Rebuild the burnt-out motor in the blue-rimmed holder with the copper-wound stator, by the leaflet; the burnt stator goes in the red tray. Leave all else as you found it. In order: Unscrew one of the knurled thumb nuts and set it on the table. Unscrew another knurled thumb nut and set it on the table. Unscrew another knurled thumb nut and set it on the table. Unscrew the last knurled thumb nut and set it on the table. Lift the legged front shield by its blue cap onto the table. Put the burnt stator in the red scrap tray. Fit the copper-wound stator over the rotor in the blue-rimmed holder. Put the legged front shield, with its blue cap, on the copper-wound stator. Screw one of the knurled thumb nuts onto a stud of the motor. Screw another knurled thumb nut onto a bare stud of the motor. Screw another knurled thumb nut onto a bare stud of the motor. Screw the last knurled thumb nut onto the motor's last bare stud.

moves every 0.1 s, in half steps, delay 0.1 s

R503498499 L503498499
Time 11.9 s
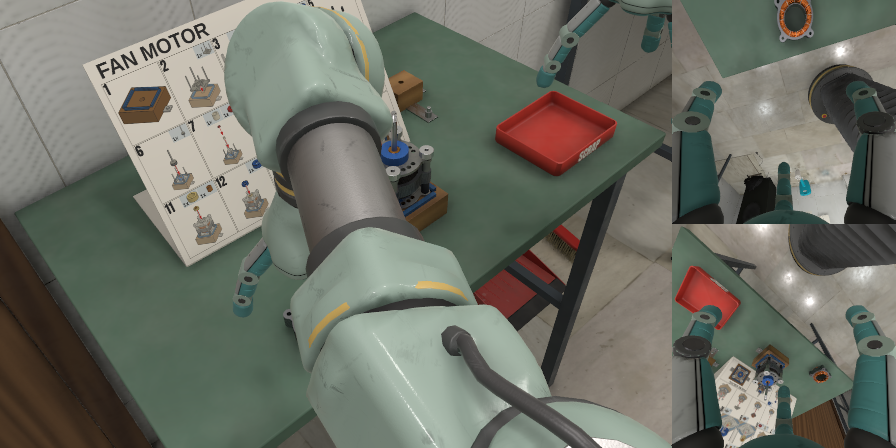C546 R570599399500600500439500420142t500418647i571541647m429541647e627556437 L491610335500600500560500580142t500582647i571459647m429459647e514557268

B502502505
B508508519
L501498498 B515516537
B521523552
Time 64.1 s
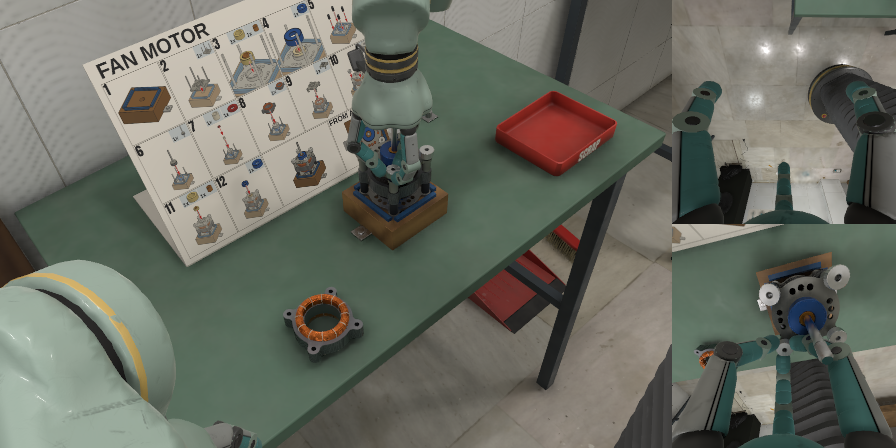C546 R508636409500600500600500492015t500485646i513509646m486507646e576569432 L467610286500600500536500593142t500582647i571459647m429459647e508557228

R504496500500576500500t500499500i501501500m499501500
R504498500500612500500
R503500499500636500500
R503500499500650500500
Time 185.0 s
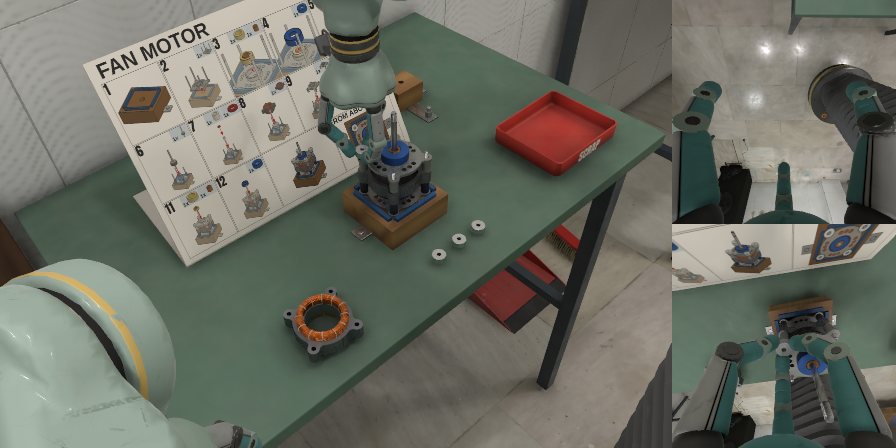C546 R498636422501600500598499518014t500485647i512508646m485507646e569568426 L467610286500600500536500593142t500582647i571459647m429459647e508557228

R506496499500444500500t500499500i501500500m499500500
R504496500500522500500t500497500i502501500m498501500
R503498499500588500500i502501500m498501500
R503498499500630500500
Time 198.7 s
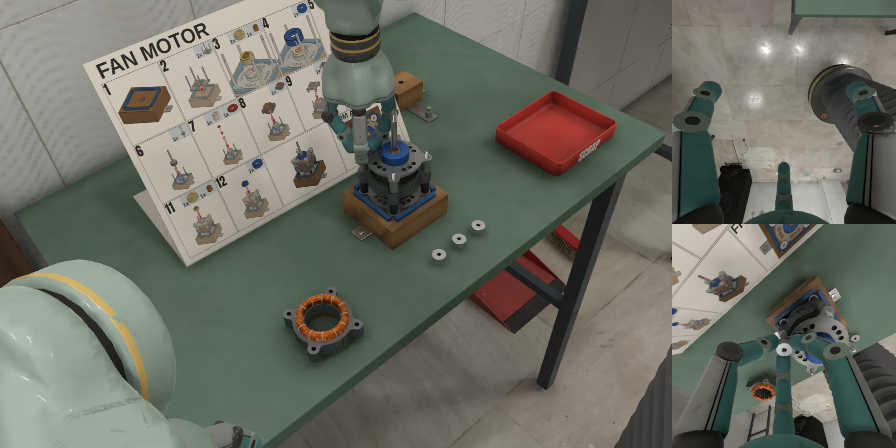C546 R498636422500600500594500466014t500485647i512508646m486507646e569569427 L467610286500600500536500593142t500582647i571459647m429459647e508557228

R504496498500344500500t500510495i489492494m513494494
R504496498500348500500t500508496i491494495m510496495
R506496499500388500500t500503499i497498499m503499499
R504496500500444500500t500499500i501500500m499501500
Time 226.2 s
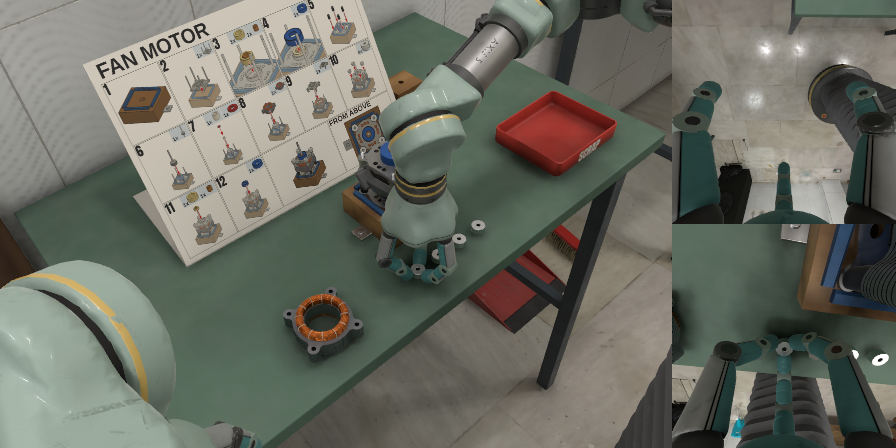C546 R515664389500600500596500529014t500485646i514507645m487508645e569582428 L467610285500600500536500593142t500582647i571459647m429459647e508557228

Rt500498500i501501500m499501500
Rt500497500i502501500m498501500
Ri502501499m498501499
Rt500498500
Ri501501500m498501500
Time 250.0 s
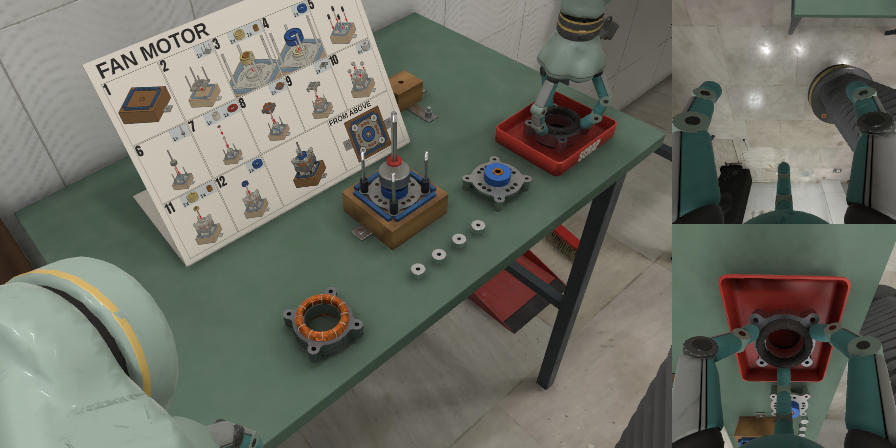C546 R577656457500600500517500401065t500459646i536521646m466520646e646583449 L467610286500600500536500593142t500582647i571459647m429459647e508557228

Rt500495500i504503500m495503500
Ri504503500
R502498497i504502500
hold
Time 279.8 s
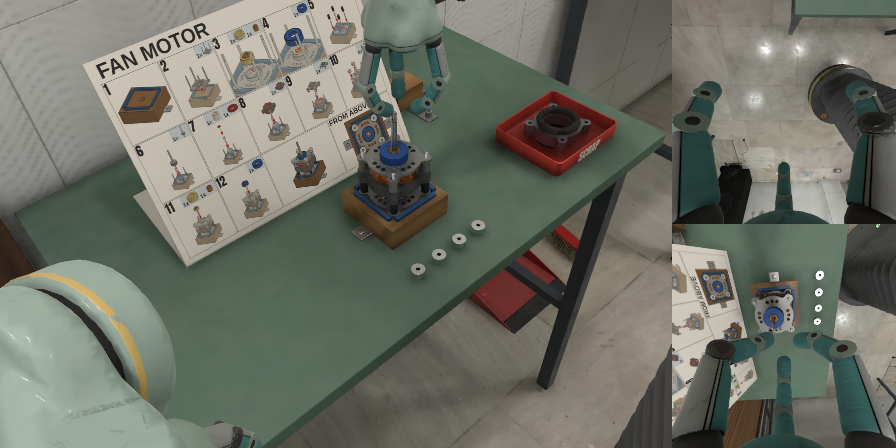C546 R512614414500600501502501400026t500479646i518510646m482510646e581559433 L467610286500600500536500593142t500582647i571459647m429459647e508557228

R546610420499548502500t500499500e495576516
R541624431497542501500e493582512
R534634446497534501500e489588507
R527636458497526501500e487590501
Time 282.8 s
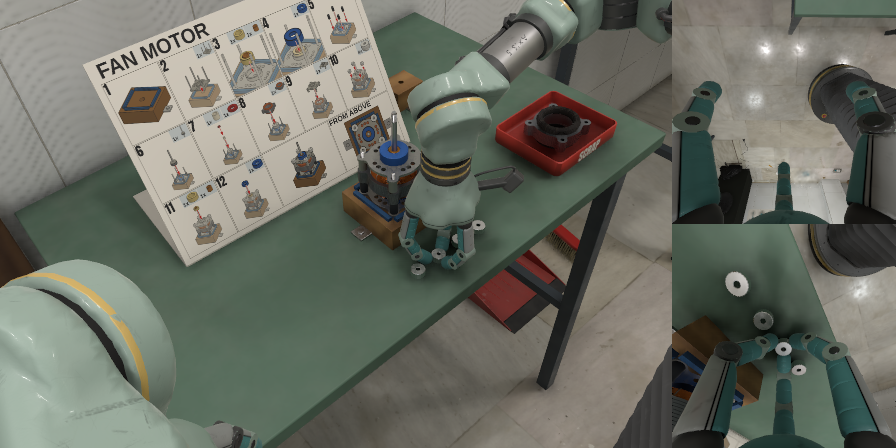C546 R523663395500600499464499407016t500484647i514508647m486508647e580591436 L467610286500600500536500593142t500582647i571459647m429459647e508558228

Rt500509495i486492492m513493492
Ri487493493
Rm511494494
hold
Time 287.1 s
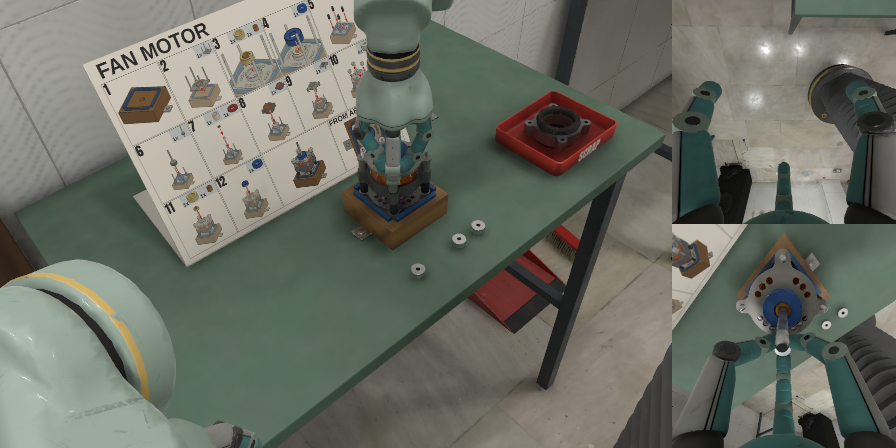C546 R509636409500600500581500442014t500484646i512506646m487507646e576569432 L467610286500600500536500593142t500582647i571459647m429459647e508558228

R503504499
hold
R503498499
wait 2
Rt500510495i490492494m510494495
hold
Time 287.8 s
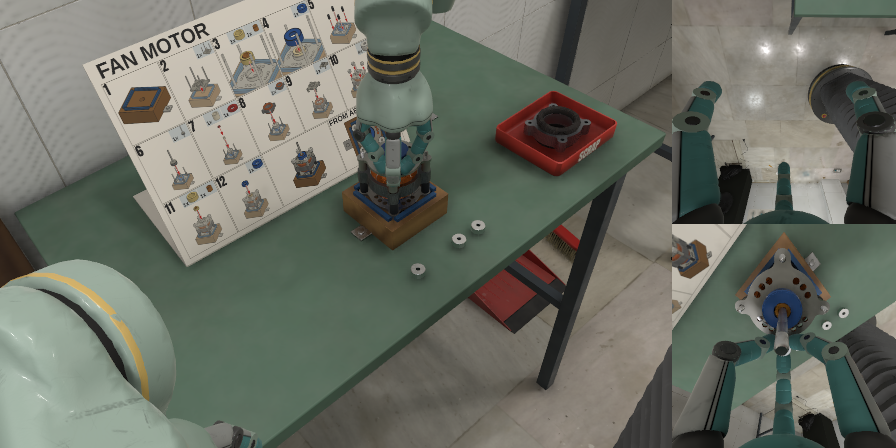C546 R509636409500600500581500442014t500484646i513506646m487507646e576569432 L467610286500600500536500593142t500582647i571459647m429459647e508558228

hold
R503498499500536500500
R503498499500574500500
R503500499500604500500
R503498499500608500500t500507497i492495496m507495496
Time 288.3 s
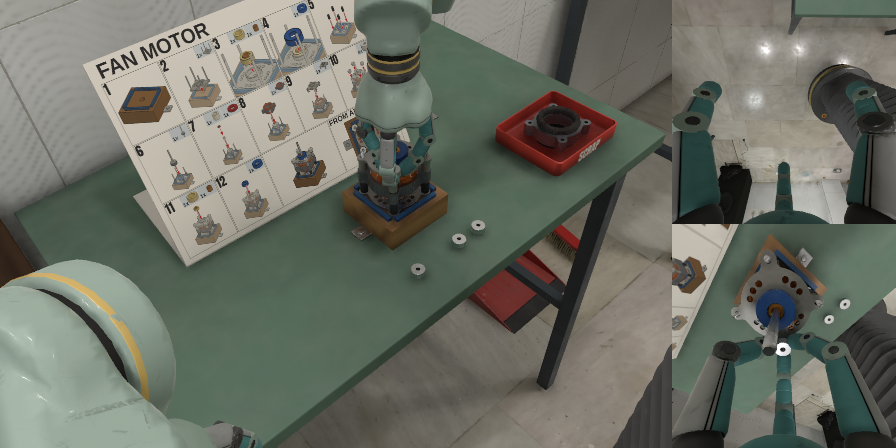C546 R509636409500600500567500425014t500484646i513506646m487507646e576570432 L467610286500600500536500593142t500582647i571459647m429459647e508558228

R502498501500582500500t500502499i497498499m503498499
R500498500500538500500t500499500i501500500m499500500
R500498500500470500500t500499500i501501500m499501500
R500498500500410500500t500499500
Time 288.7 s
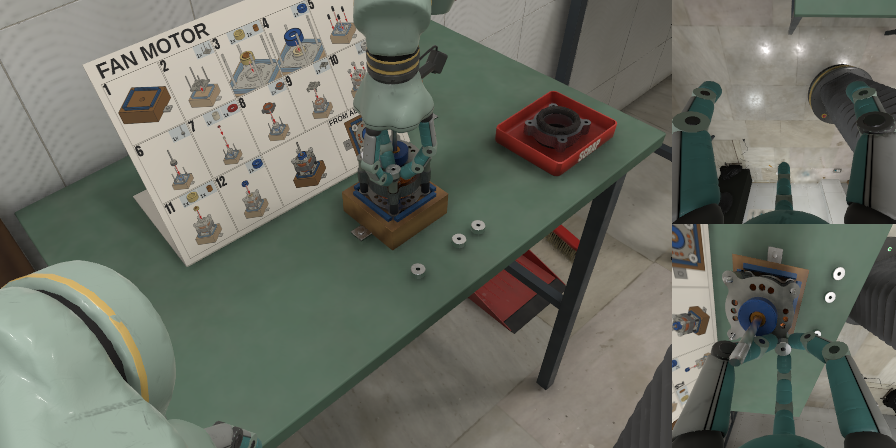C546 R509636409500600500533500405017t500482646i514506647m486508647e576571432 L467610285500600500536500593142t500582647i571459647m429459647e508558228

R502498501500370500500
R502496501500350500500
R503496499500344500500t500501500i500498499
R501496498499348502500t500503500i495498499m503498500
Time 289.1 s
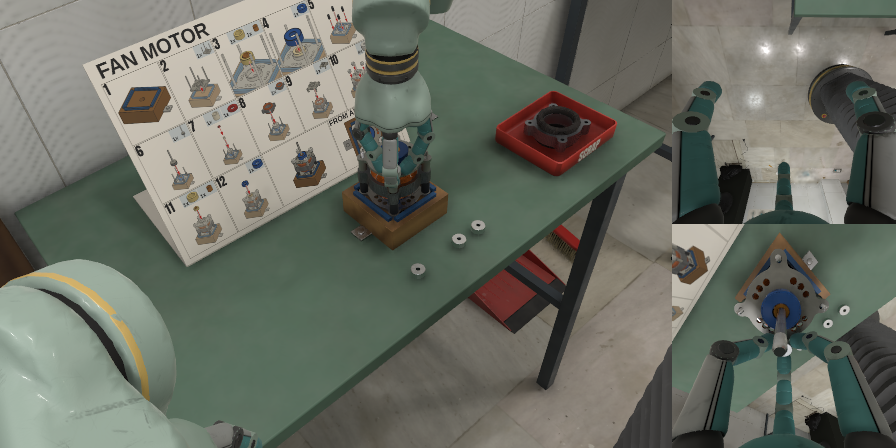C546 R509636409500600500585500447018t500482646i515508647m486508646e576570432 L467610286500600500536500593142t500582647i571459647m429459647e508558228

R503496499499388502500t500504501i499500500m500500501
R503498499499444502500t500504501i499500500m499500500
R501498498500522500500t500502499i496496498m504498498
R501498498500586500500t500505496i491493495m509495495
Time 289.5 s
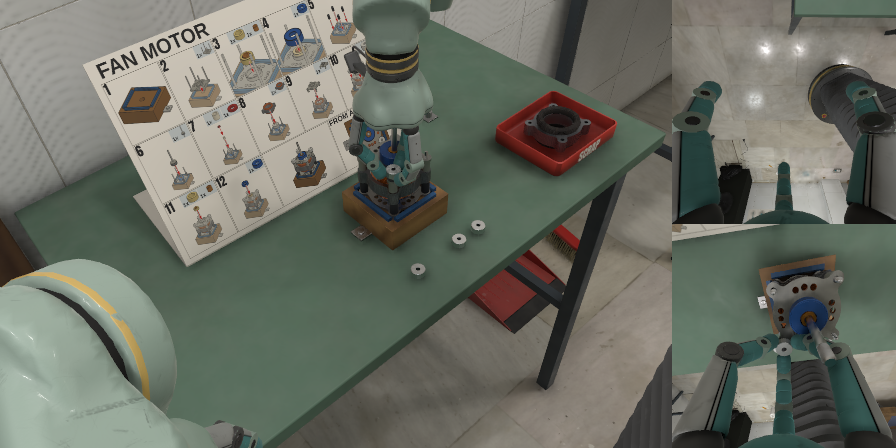C546 R508636409500600499600500499017t500484648i514510647m485508647e576568431 L467610286500600500536500593142t500582647i571459647m429459647e508558228

R503498499500630500500t500505496i490492494m510495495
R503498499500650500500t500506497i489493494m509494496
R503498499500658500500t500507496i488493493m509493495
R503496499500652500500t500506497i490495495m507494496
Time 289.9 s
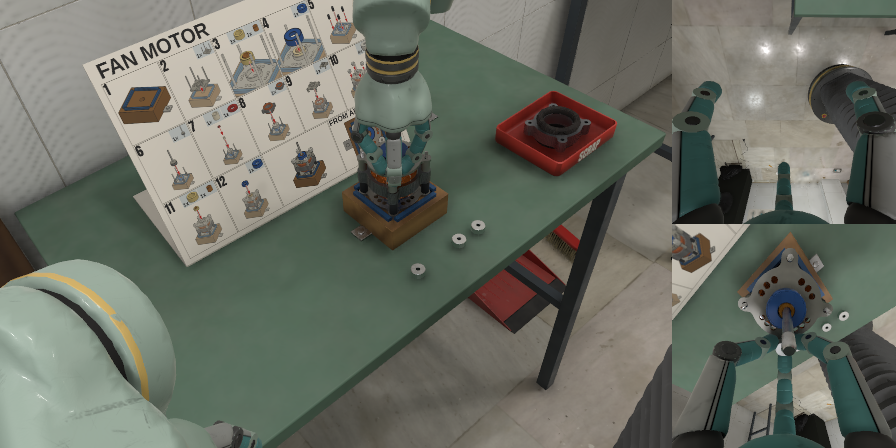C546 R508636409500600499578500438014t500484646i514507647m488508646e576569432 L467610286500600500536500593142t500582647i571459647m429459647e508558228

R503496499500612500500t500502499i497498499m502498499
R503496499500556500500t500499500i501501500m499501500
R503496499500478500500t500499500i502501500m498501500
R503498499500414500500t500499500
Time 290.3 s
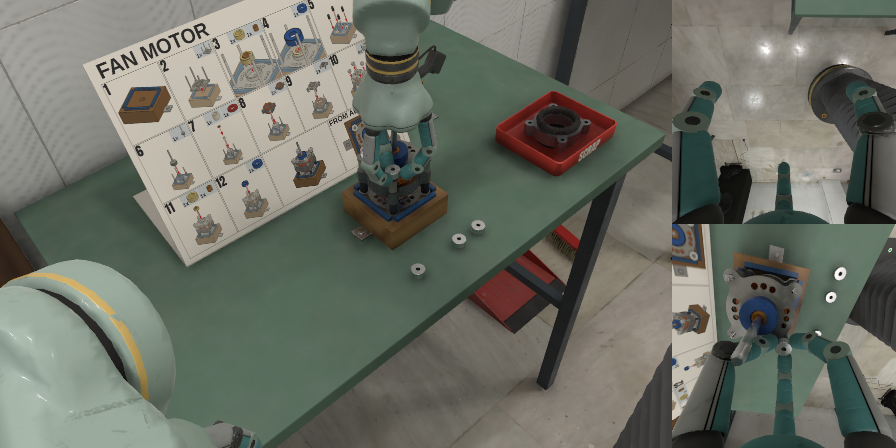C546 R508636409500600500536500407018t500483646i515508647m487509646e576571432 L467610286500600500536500593142t500582647i571459647m429459647e508558228

R503498499500370500500
R503498499500350500500
R503498499500342500500
R503496499502348501500t500503500i496499500m503498500
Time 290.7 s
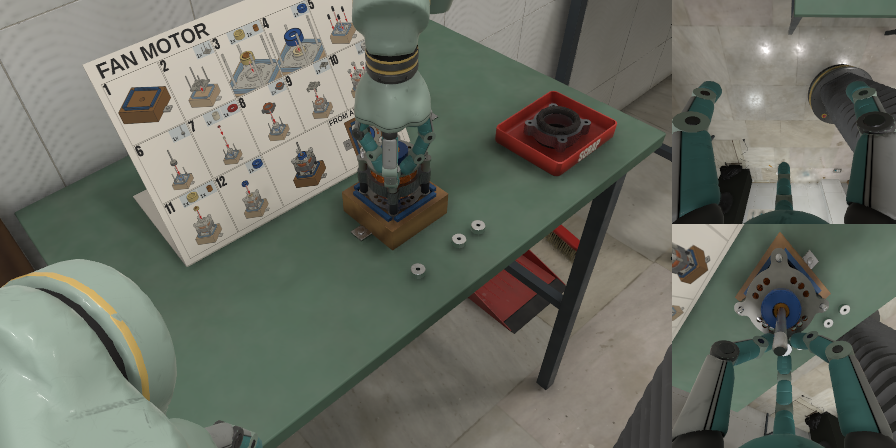C546 R508636409500600499590500456019t500482646i516508647m486509646e575569431 L467610286500600500536500593142t500582647i571459647m429459647e508558228

R503496499502388501500t500504500i495498500
R503498499500444500500t500504500i500500499m504497500
R503498499500522500500t500502499i497497498m503499499
R503498499500588500500t500506497i492494496m508496496
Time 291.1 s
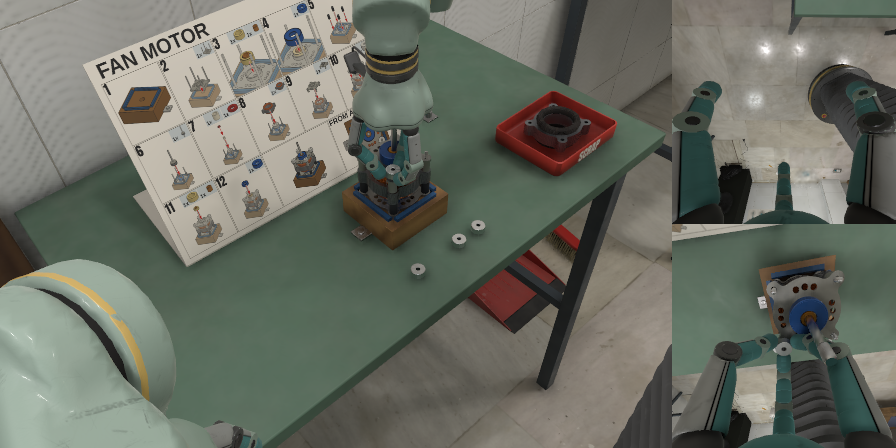C546 R508636409500600500600500499016t500483647i514509647m487507647e575568431 L467610286500600500536500593142t500582647i571459647m429459647e508558228

R503498499500630500500t500506496i490493495m509496495
R503498499500650500500t500507496i489494494m509494494
R503498499500656500500t500508496i488494494m509493494
R502498501500652500500t500506498i490496496m507494496
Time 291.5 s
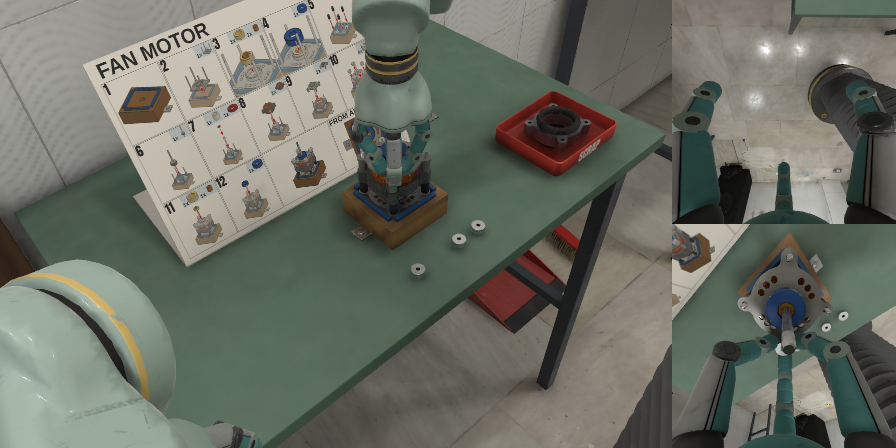C546 R508636409500600500578500438014t500484646i514507646m489508646e575570431 L467610286500600500536500593142t500582647i571459647m429459647e508558228

R503496499500612500500t500502499i497499499m502498499
R503496499500556500500t500499500i501500500m499501500
R503496499500478500500t500498500i502501500m498501500
R503498499500414500500
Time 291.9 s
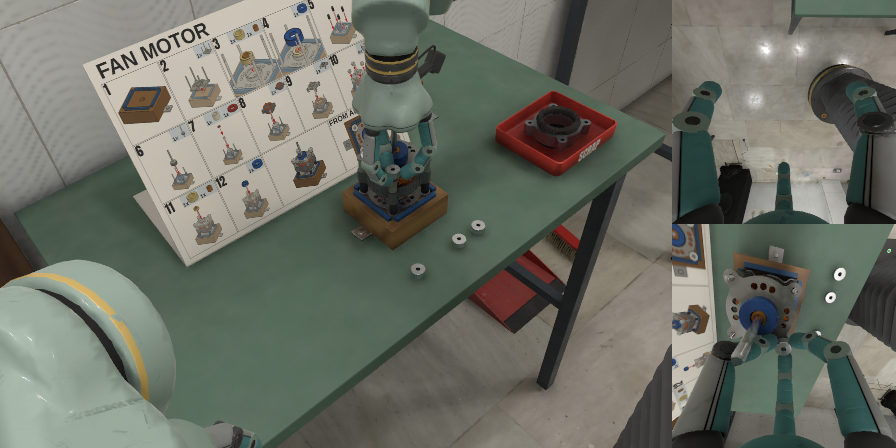C546 R508636409500600500533500406017t500483646i515507647m487509646e575572432 L467610286500600500536500593142t500582647i571459647m429459647e508558228

R503498499500370500500
R503498499499350502500
R503498499499342502500
R503496499499348502500t500503500i495499500m503497500
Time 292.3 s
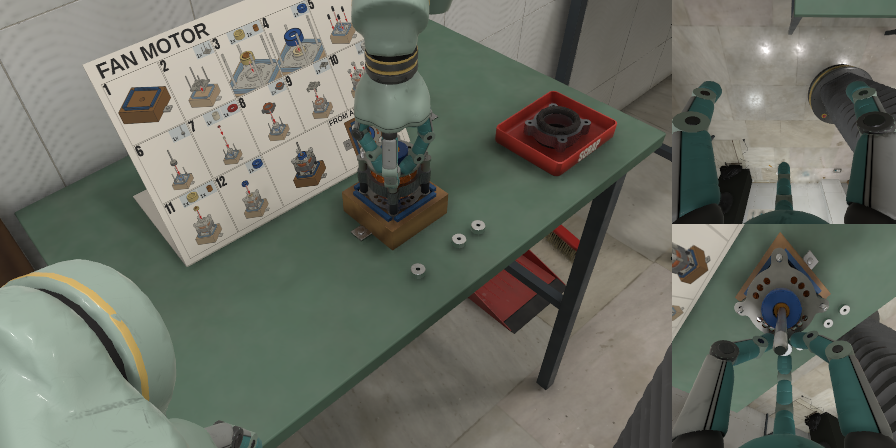C546 R508636409500600499590500456019t500482646i516508647m486509646e576569432 L467610286500600500536500593142t500582647i571459647m429459647e508558228

R503496499502388501500t500504500i495498500
R503498499502444501500t500504500i497499499m504497500
R503498499500522500500t500502499i496497497m504499498
R503498499500588500500t500505497i492494495m509497495
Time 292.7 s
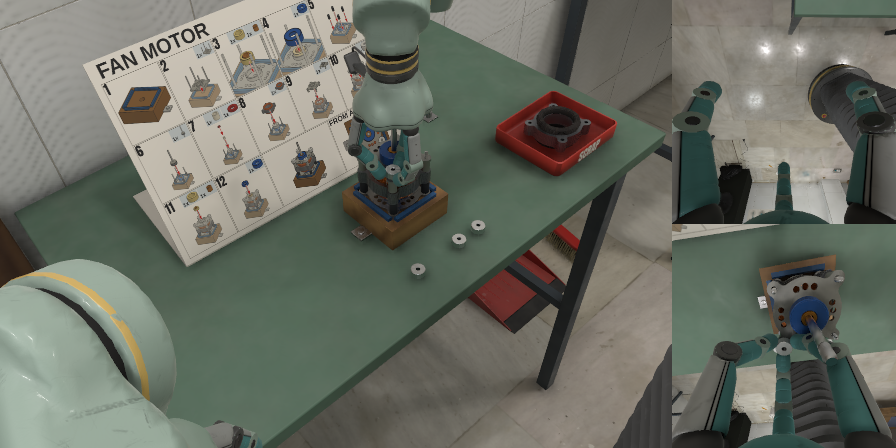C546 R508636409500600500600500500016t500483647i514509647m487507647e576568431 L467610286500600500536500593142t500582647i571459647m429459647e508558228

R502498501500632500500t500506497i491493495m509497495
R502498501500650500500t500506497
R503496499500656500500t500507497i489494494m509495495
R504496500500652500500t500505497i491496495m507496496
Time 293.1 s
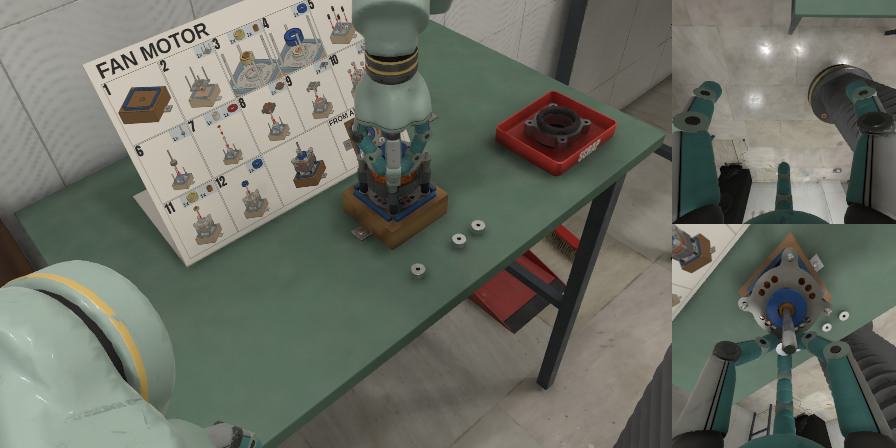C546 R508636409500600500578500438015t500484646i515507647m488508646e575570432 L467610285500600500536500593142t500582647i571459647m429459647e508558228

R504496500500612500500t500502499i497499499m502498499
R504496500500556500500t500499500i501501500m499500500
R503496499500478500500t500498500i502501500m499501500
R503498499500414500500
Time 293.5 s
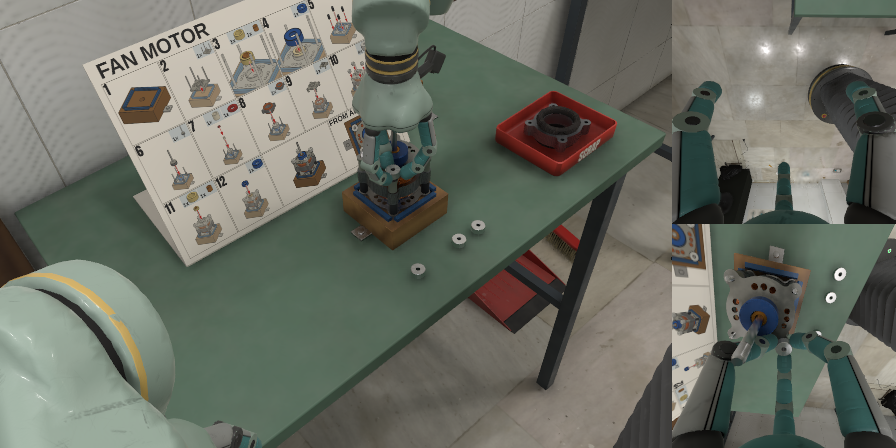C546 R508636409500600500536500407018t500482646i516508647m486508647e576572432 L467610286500600500536500593142t500582647i571459647m429459647e508558228

R503498499500370500500
R503498499500350500500
R503498499500342500500t500501500
R503498499500348500500t500503501i496499500m500499500
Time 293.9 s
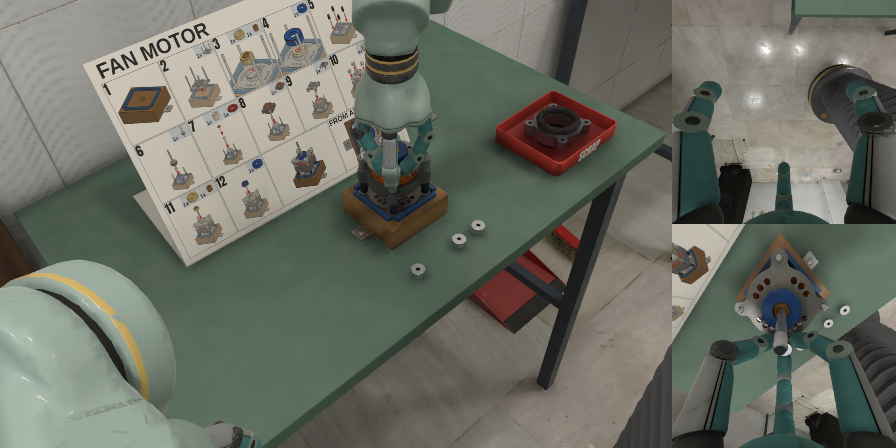C546 R508636409500600500585500447019t500481646i516508647m486509647e575570432 L467610285500600500536500593142t500582647i571459647m429459647e508558228

R503496499499388502500t500504501i495499500
R503496499499444502500t500505500i495498500
R503498499500522500500t500502499i497498499m503499499
R503498499500586500500t500505497i493495496m509496496
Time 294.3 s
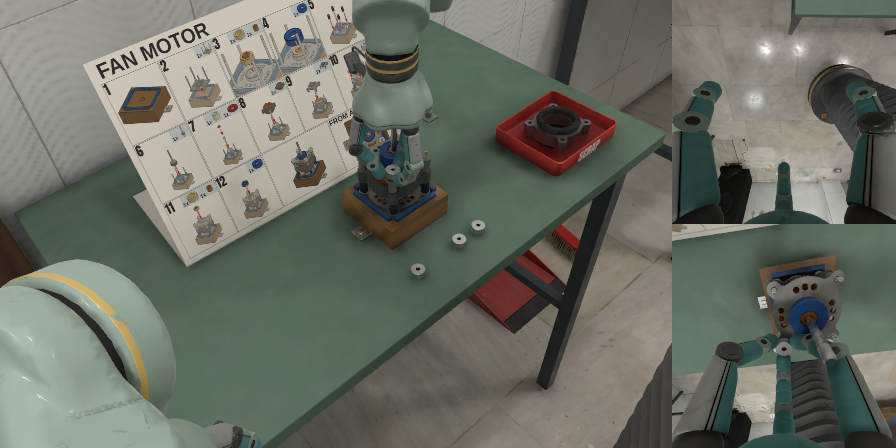C546 R508636409500600499600500499016t500484647i513509648m485508647e576568431 L467610286500600500536500593142t500582647i571459647m429459647e508558228

R503498499500630500500t500509495i489492493m513494493
R503498499500650500500t500507496i491495494m509495495
R503498499500650500500t500507496i490495494m509495495e494512498
R503496499500638500500t500508496i489494494m510494495
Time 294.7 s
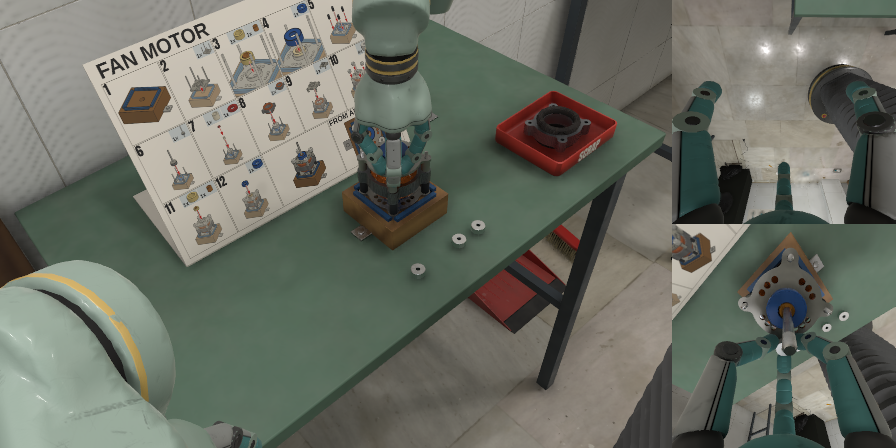C546 R508636409500600500572500430014t500485646i514507646m488507646e576570432 L467610286500600500536500593142t500582647i571459647m429459647e508558228

R503496499500600500500t500509496i487493493m511493494
hold
Rt500508497i489495495m509495496
Rt500506498i491496496m507496497
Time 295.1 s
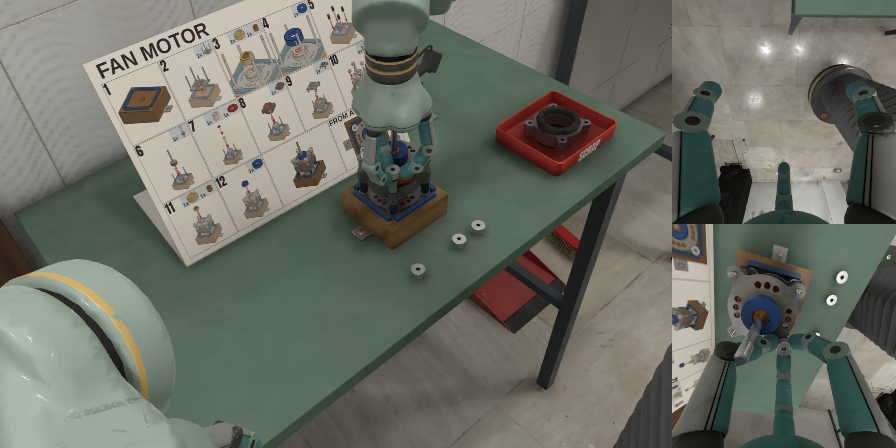C546 R508636409500600500537500407014t500484646i514507646m487507646e576571432 L467610286500600500536500593142t500582647i571459647m429459647e508558228

Rt500506497
hold
Rt500505498i493497497m506497497
Rt500502500i498499499m502499499
R504496500500492500500t500499500i501500500m499500500
R504498500500458500500t500498500i502501500m498501500
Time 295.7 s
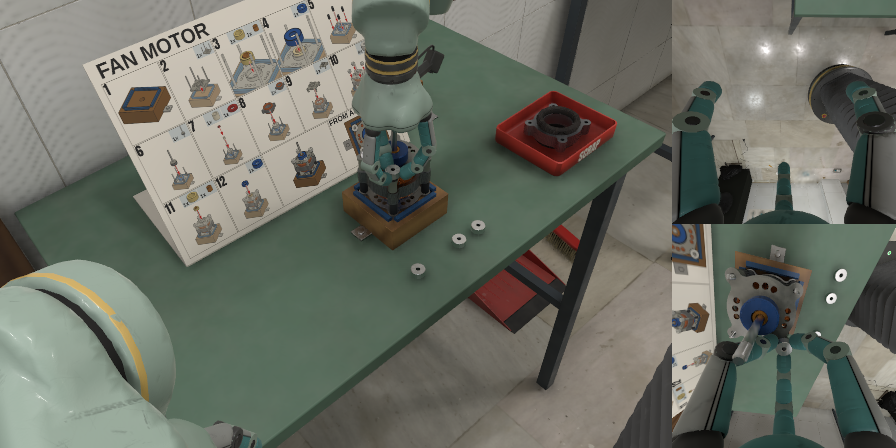C546 R508636409500600500536500407016t500483647i515508647m486508647e576571432 L467610286500600500536500593142t500582647i571459647m429459647e508558228

R504498500500418500500
R503498499500380500500t500499500
R503498499500358500500
R501496498500348500500m500501500
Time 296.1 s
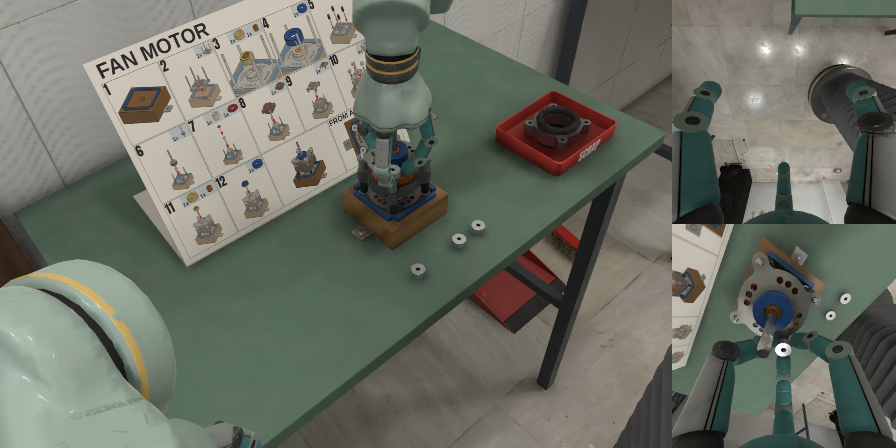C546 R509636409500600500579500439020t500482647i516508647m485508646e575569432 L467610286500600500536500593142t500582647i571459647m429459647e508558228

R503496499499350502500t500505500i496498500m504498500
R503496499499390502500t500506500i495498500
R503498499500444500500t500506500i497499500m504498500
R503498499500522500500t500503498i496497498m504498498
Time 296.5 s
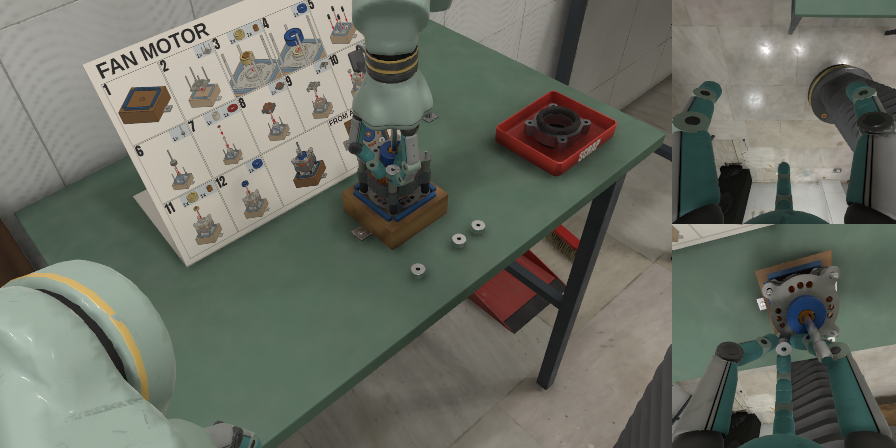C546 R508636409500600499600500499016t500484648i514509648m486508647e576567431 L467610286500600500536500593142t500582647i571459647m429459647e508558228

R503500499500586500500t500507496i492493495m509496495
R503500499500630500500t500510494i487491492m513493492
R503498499500650500500t500507496i491495495m508495495
R503498499500658500500t500508496i490495494m508493495
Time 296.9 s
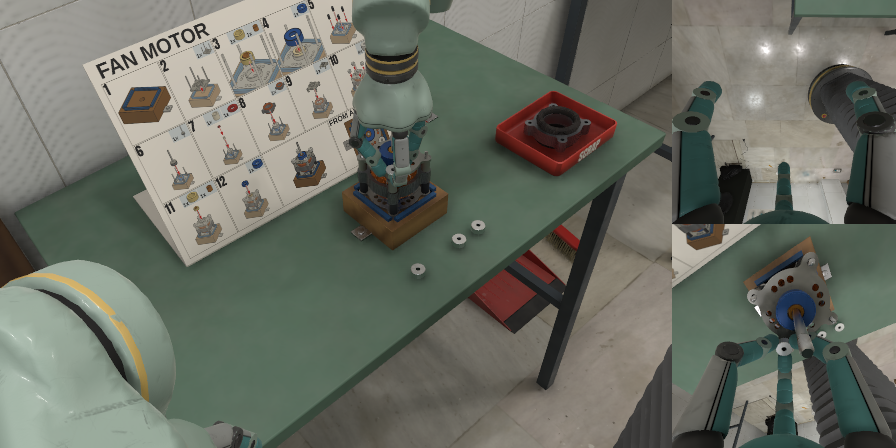C546 R508636409500600499590500456014t500485647i514507647m488508646e576569431 L467610286500600500536500593142t500582647i571459647m429459647e508558228

R503496499500652500500t500506497i492496496m506495496
R503496499500612500500t500503499i497498499m502498499
R503496499500556500500t500499500i501500500m500501500
R503498499500478500500t500498500i502501500m499501500
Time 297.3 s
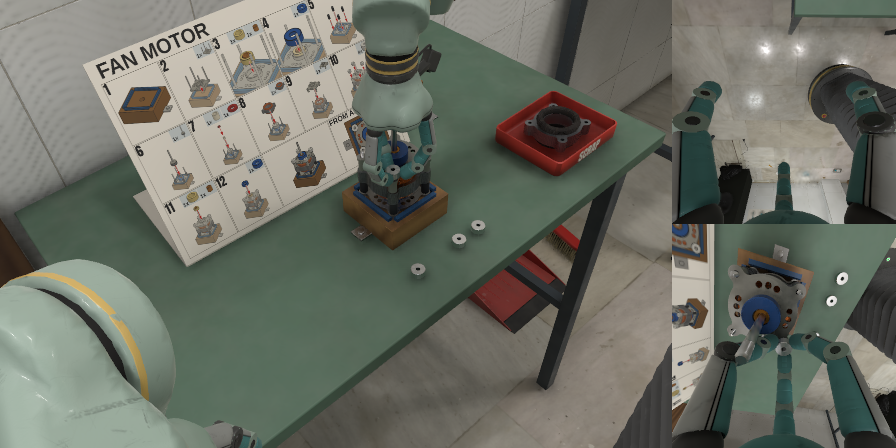C546 R508636409500600500536500407015t500484647i514507647m487508646e576571432 L467610286500600500536500593142t500582647i571459647m429459647e508558228

R503498499500414500500t500498500i502502500m498501500
R503498499500370500500
R503496499500350500500
R503498499500342500500
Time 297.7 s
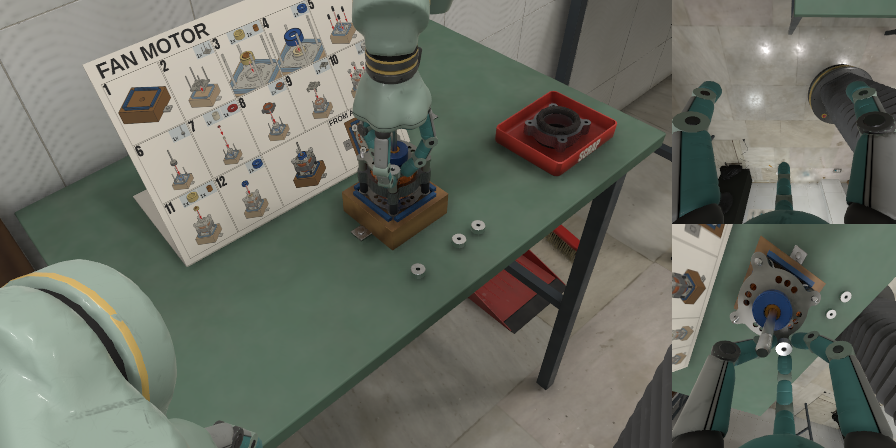C546 R508636409500600500571500430020t500482647i516509647m485509647e576570432 L467610286500600500536500593142t500582647i571459647m429459647e508558228

R503496499501348503500t500505500i495498500m503497500
R503498499499388502500t500506500i495497500m504497500
R503498499500444500500t500506500i495497500m504497500
R503498499500522500500t500503498i497497498m502499499
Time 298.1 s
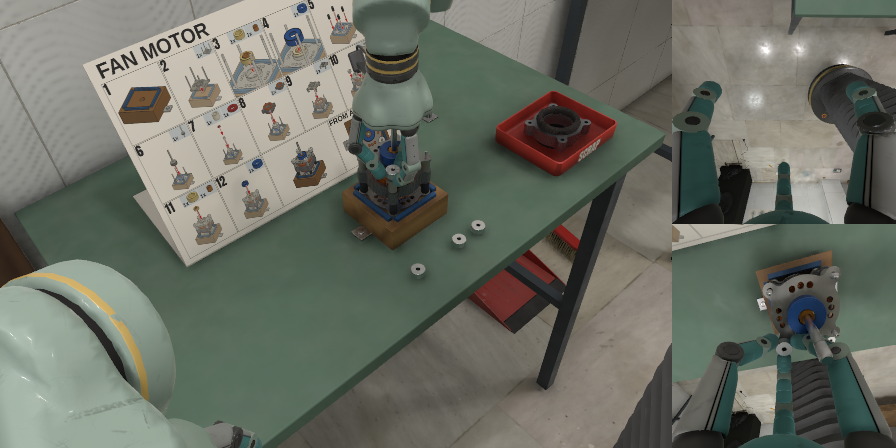C546 R508636409500600499600500499016t500484648i514509648m487508647e576568431 L467610286500600500536500593142t500582647i571459647m429459647e508558228

R503498499500588500500t500507496i493494495m507496496
R503498499500630500500t500511494i488492492m512493493
R503498499500650500500t500512494i486492492m512492492
R503498499500656500500t500511495
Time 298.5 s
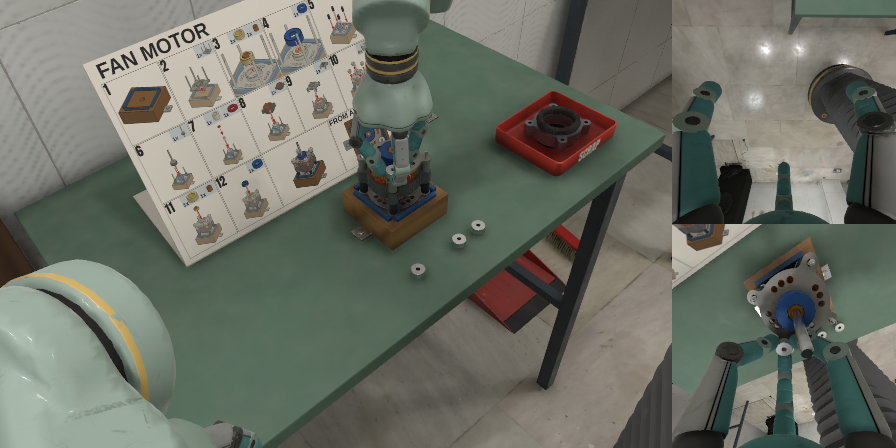C546 R508636409500600500590500455014t500485647i514508647m488508646e576569431 L467610286500600500536500593142t500582647i571459647m429459647e508558228

R503496499500652500500t500508496i490494495m508494495
R503496499500612500500t500503499i496498499m502498499
R503496499500556500500t500499500i501501500m499500501
R503496499500478500500t500498500i502501500m498501500
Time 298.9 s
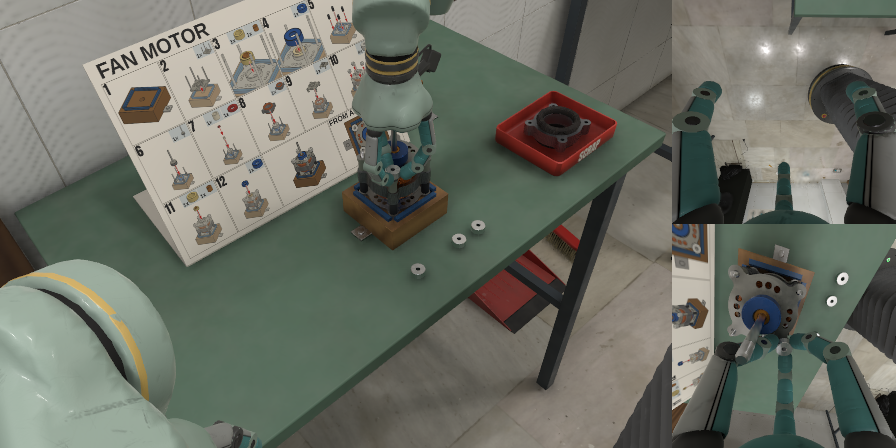C546 R508636409500600500536500407015t500484647i514508647m488509646e576571432 L467610286500600500536500593142t500582647i571459647m429459647e508558228

R503498499500414500500t500497500i502502500m497501500
R503498499500370500500
R503498499500350500500i501500500
R503498499500342500500
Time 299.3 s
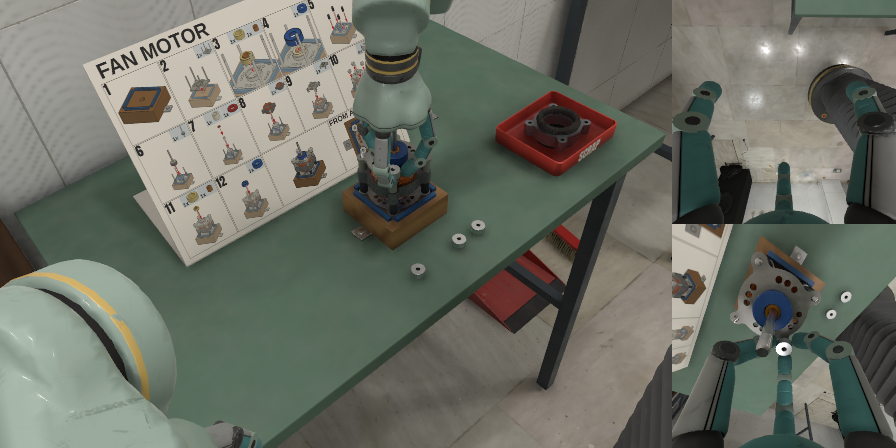C546 R508636409500600500578500438021t500481647i517510647m485510647e575570432 L467610286500600500536500593142t500582647i571459647m429459647e508558228

R503496499500348500500t500506499i495497499m503497500
R503496499499388502500i494497499m504497500
R503498499500444500500t500506500m504497500
R503498499500522500500t500503499i497498499m502499499
